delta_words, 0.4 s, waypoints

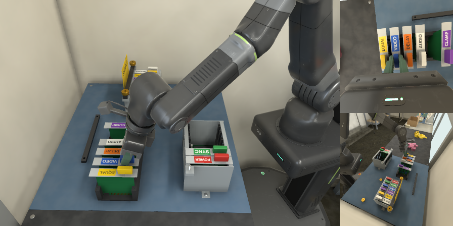R -113 526 439, -34 94 0, 1 0 100, 14. Camera 650, 0 64 77, 100 -1 0

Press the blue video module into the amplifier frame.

R up 9 close 14
